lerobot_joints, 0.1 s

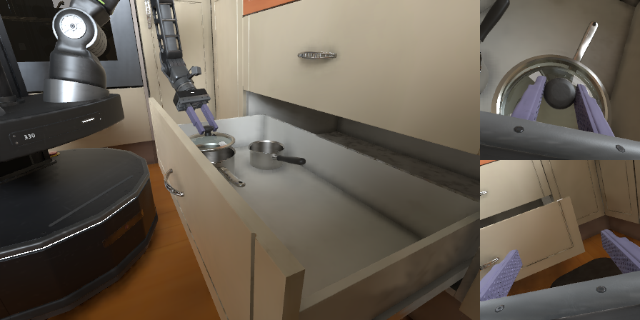R joints 115 44 35 111 46 74 26, 313 -440 242, 85 52 -7, 51 -86 -8, 110. L joints 32 20 -23 142 95 42 4, 389 305 174, 64 -36 -68, -50 -87 0, 40. Torso joints 94. Camera 749 -384 400, -31 86 -40, 94 34 -1
{"right_j1.pos": 115.2, "right_j2.pos": 44.1, "right_j3.pos": 34.7, "right_j4.pos": 111.4, "right_j5.pos": 46.3, "right_j6.pos": 74.5, "right_j7.pos": 25.7, "right_grip.pos": 100, "left_j1.pos": 32.0, "left_j2.pos": 19.7, "left_j3.pos": -22.5, "left_j4.pos": 142.4, "left_j5.pos": 94.6, "left_j6.pos": 42.3, "left_j7.pos": 3.6, "left_grip.pos": 36, "t1.pos": 93.9}

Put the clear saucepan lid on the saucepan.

{"right_j1.pos": 115.2, "right_j2.pos": 44.1, "right_j3.pos": 34.7, "right_j4.pos": 111.4, "right_j5.pos": 46.3, "right_j6.pos": 74.5, "right_j7.pos": 25.7, "right_grip.pos": 100, "left_j1.pos": 32.1, "left_j2.pos": 19.9, "left_j3.pos": -22.5, "left_j4.pos": 142.3, "left_j5.pos": 94.6, "left_j6.pos": 42.4, "left_j7.pos": 3.5, "left_grip.pos": 0, "t1.pos": 94.0}
